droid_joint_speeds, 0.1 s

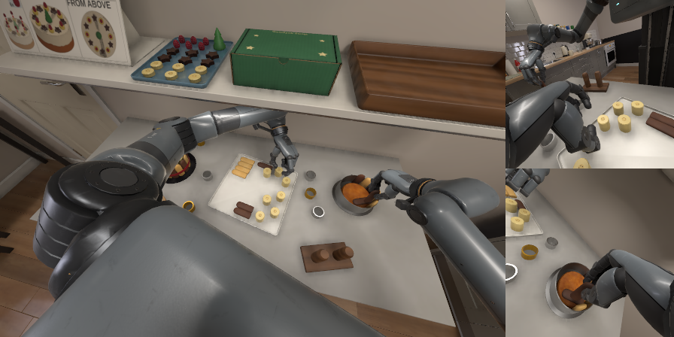R joints 15 59 -31 123 45 -59 20, 536 -198 146, 3 -2 -100, 86 52 2, 8, tips 17 35 124, 25 59 125, 6 60 125, -13 40 63. L joints 46 44 -47 80 116 -93 -64, 470 122 118, -45 -7 -89, 29 93 -22, 18, tips 17 -22 107, 26 -70 109, 6 -44 74, -13 -40 67. Torso joints 737. Base. Head 30 56. Camera 112 35 659, 48 28 -83, 50 -87 0

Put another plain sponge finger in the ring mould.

[-0.01, 0.01, 0.01, -0.03, 0.03, 0.02, -0.03, 1.00, 0.000, 0.000, 0.000, 0.000, 0.000, 0.000, 0.000, 0.000, 0.000, 0.000, 0.000, 0.000, -0.18, 0.34, -0.16, 0.52, -0.51, -0.32, -1.12, 0.81, 0.000, 0.000, 0.000, 0.000, 0.000, 0.000, 0.000, 0.000, 0.000, 0.000, 0.000, 0.000, -0.001, 0.000, 0.000, 0.00, 0.00, 0.00]
